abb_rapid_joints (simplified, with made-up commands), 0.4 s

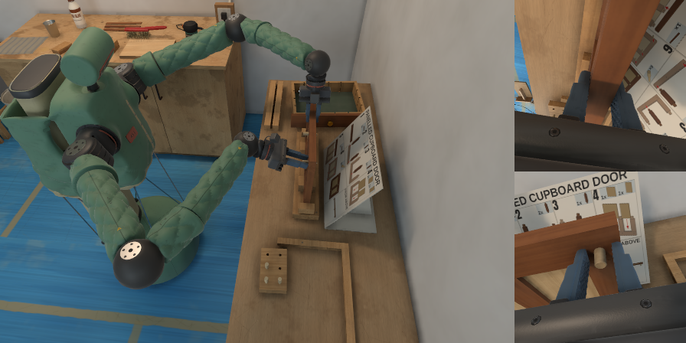R joints 107 56 -102 124 27 -71 -93, 832 -246 262, 95 -8 -31, -8 -100 0, 28. L joints 108 23 -95 79 -65 83 -39, 876 -30 271, -2 -27 -96, 100 -8 0, 24. Torso joints 499. Base. Camera 721 -1030 1096, -4 66 -75, 100 3 -3
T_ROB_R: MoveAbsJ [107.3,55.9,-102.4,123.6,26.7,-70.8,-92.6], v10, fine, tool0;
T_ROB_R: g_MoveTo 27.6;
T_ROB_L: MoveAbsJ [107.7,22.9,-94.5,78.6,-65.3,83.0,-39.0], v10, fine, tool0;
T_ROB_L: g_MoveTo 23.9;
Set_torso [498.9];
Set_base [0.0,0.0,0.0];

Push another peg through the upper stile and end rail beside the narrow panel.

T_ROB_L: MoveAbsJ [107.6,22.9,-94.6,78.7,-65.4,82.9,-39.0], v10, fine, tool0;
T_ROB_L: g_MoveTo 63.9;
